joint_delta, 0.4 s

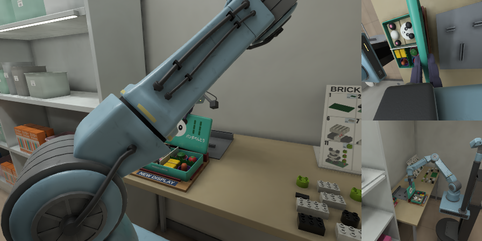R joints 35 52 65 95 -48 74 -76, 562 97 169, -17 34 -93, 98 2 -17, 11. Torso joints 523. Base. Camera -58 -221 367, 84 46 -30, 47 -88 -3

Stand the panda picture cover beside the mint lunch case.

R532465513604475358596495 B500500500
